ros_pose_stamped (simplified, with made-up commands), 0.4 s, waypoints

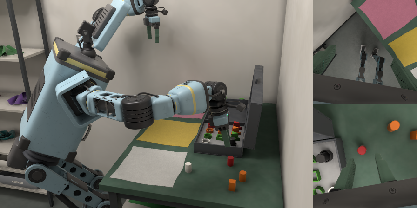R 548 -537 115, 22 -13 -97, -53 -84 0, 39. L 518 193 392, 0 0 -100, 0 -100 0, 110. Base. Camera -47 -1478 718, 30 88 -37, 94 -34 -5
right_pose: {position: {x: 0.5478, y: -0.5365, z: 0.1155}, orientation: {x: 0.952, y: -0.276, z: 0.126, w: 0.034}}
right_gripper: {position: 0.0390}
left_pose: {position: {x: 0.5175, y: 0.1930, z: 0.3924}, orientation: {x: -1.000, y: 0.000, z: -0.002, w: 0.001}}
left_gripper: {position: 0.1100}
base: {forward: 0.0000, left: 0.0000, turn_left: 0.000}

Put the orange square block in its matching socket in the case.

right_pose: {position: {x: 0.5104, y: -0.6182, z: 0.1094}, orientation: {x: 0.936, y: -0.326, z: 0.125, w: 0.039}}
left_pose: {position: {x: 0.5172, y: 0.1928, z: 0.3924}, orientation: {x: -1.000, y: -0.001, z: -0.003, w: 0.002}}
